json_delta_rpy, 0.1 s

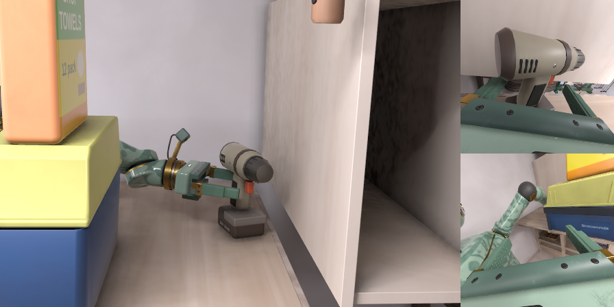R 274 -72 198, 7 99 -11, 100 -7 -1, 110. L 574 567 102, 86 51 -9, 51 -86 0, 110. Camera 1240 -251 401, -63 75 -22, 76 65 3

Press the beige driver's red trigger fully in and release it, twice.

{"left": {"position": {"x": -15.0, "y": -7.0, "z": 2.6}, "rotation": {"roll": 0.0, "pitch": 0.0, "yaw": -0.9}}}
